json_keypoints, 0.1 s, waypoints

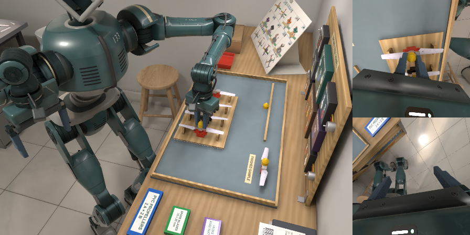R 280 -302 1060, 0 0 -100, 4 -100 0, 110. L 385 186 852, 0 0 -100, -100 -9 0, 22. Base. Camera 910 -468 1589, -54 54 -65, 73 69 -3
{"right": {"points": [280.2, -302.1, 1179.8, 277.8, -237.2, 1059.8, 283.1, -367.1, 1059.8]}, "left": {"points": [385.1, 185.2, 971.6, 364.5, 183.6, 851.6, 406.1, 187.5, 851.7]}, "base": [0.0, 0.0, 0.000]}

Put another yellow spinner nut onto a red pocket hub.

{"right": {"points": [280.8, -302.4, 1179.3, 278.4, -237.3, 1059.4, 283.1, -367.2, 1059.2]}, "left": {"points": [388.9, 184.2, 969.6, 381.2, 192.9, 849.7, 395.1, 178.0, 849.5]}, "base": [-0.3, 0.1, 0.000]}
